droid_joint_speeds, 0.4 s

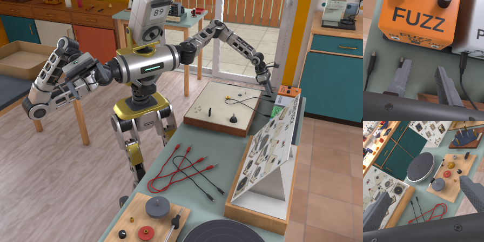R joints 18 75 57 143 -86 102 69, 299 -331 432, 90 5 -43, -15 -89 -43, 110. L joints 70 119 -101 93 -86 33 9, 219 690 65, 39 27 -88, 58 -82 0, 39. Torso joints 391. Base. Camera 1273 -551 948, -70 42 -58, 52 85 -1

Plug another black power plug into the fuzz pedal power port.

[0.00, 0.00, 0.00, 0.00, 0.00, 0.00, 0.00, 0.00, 0.06, -0.17, -0.06, -0.52, 0.46, 0.44, -0.58, 0.65, 0.000, 0.000, 0.000, 0.000]
